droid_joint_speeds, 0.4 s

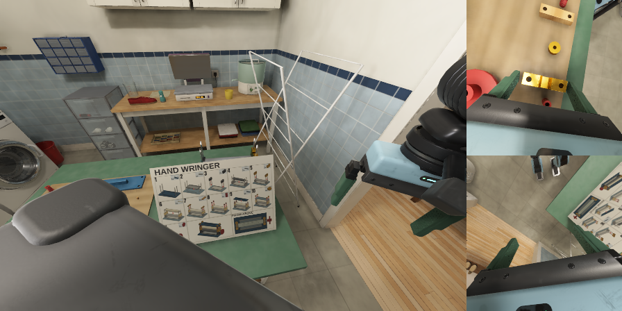R joints 101 29 -62 116 -76 114 -90, 347 -115 1192, 0 0 -100, 0 100 0, 110. L joints 108 126 -141 44 -40 83 -149, -119 716 870, 29 -41 -86, -81 -58 1, 94. Torso joints 505. Base. Head 27 40. Camera 105 39 1440, 68 35 -64, 45 -89 0

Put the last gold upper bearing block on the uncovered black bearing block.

[0.00, 0.00, 0.00, 0.00, 0.00, 0.00, 0.00, 0.00, 0.01, 0.00, 0.00, 0.01, -0.02, -0.02, 0.01, 0.36, 0.000, 0.000, 0.000, 0.000, 0.00, 0.00]
